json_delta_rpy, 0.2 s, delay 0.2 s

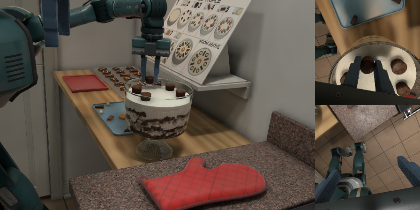R 280 -281 394, 0 1 -100, 0 -100 -1, 110. L 482 72 220, 0 0 -100, 98 -17 0, 25. Camera 390 -878 487, 12 93 -35, 99 -10 7

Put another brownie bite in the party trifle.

{"left": {"position": {"x": 0.1, "y": -0.5, "z": -2.6}, "grip": 0.21}}
